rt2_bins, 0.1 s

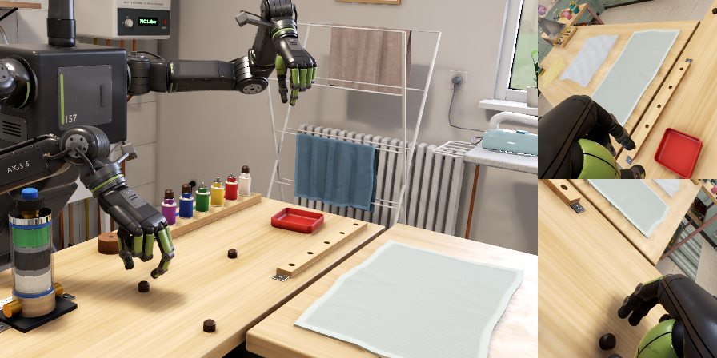R 550 -286 47, 0 0 -100, 98 18 0, 39, tips 15 20 124, 24 74 125, 6 74 125, -10 40 66, -21 39 59. L 520 220 283, 0 0 -100, -88 47 0, 8, tips 15 -30 125, 16 -64 126, 6 -43 74, -10 -40 66, -21 -39 59. Base. Camera 1220 -1014 476, -50 83 -26, 85 53 6

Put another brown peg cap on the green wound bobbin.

0 128 128 122 128 128 128 166 128 132 128 128 124 128 128 124 128 128 128 128 128 128 128 128 128 128 128 128 128 232 128 128 128 128 128 128 128 128 128 128 128 128 128 128 128 128 128 128
